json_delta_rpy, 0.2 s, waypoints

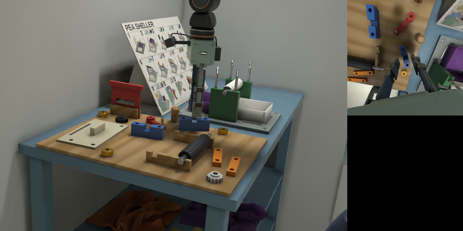R 482 -40 938, 0 0 -100, 48 -88 0, 40. Base. Camera 116 995 1262, 36 -88 -31, -91 -40 6

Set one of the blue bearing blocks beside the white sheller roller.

{"arm": {"position": {"x": 1.0, "y": 0.6, "z": -19.5}, "rotation": {"roll": 0.1, "pitch": 0.0, "yaw": -0.5}}, "base": {"forward": -0.1, "left": -0.1, "turn_left": 0.0}}
